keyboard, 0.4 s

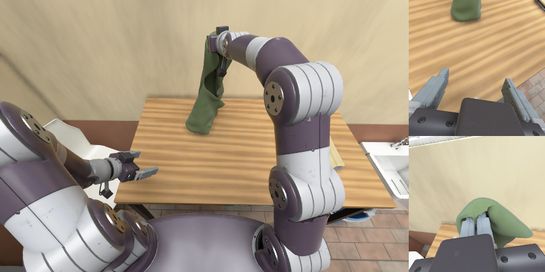R 39 315 683, -22 36 91, 97 0 23, 7. L -220 586 319, 46 70 54, 76 1 -65, 94. Base. Camera 1605, 0 80 60, 100 0 0

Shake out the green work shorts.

R> d2 f64 s47 k7 q1 l2 x1
